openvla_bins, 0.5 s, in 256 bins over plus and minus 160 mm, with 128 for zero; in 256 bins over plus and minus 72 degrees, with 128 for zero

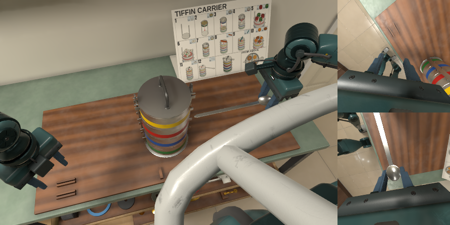R 285 -35 642, 2 55 83, -24 -81 54, 33. L -278 143 523, 2 55 83, 53 -71 46, 55. Base. Camera 748, -2 -55 -83

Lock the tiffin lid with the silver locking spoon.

135 79 127 128 128 128 0 128 128 128 128 128 128 127 128 128 128
